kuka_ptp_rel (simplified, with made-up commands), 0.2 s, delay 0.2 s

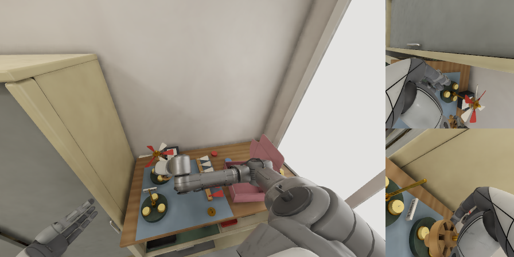R joints 29 46 -55 126 12 -70 18, 576 -171 1034, 35 -30 -89, 67 74 1, 36, tips 13 14 134, 16 84 135, 7 48 68, -11 47 60. L joints 4 30 0 144 -135 79 -37, 465 113 1212, 54 -84 -1, -45 -30 84, 104, tips 9 10 133, 25 -112 135, 6 -113 135, -11 -113 131. Torso joints 909. Base. Camera 128 -49 1627, 69 -45 -56, -55 -84 0

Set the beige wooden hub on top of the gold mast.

R: PTP_REL {A1 3.19, A2 -5.96, A3 -2.38, A4 -1.07, A5 -2.02, A6 -7.23, A7 3.47}
R: GRIP(20.9)
L: PTP_REL {A1 0.11, A2 -0.03, A3 -0.01, A4 0.07, A5 -0.04, A6 0.15, A7 0.09}
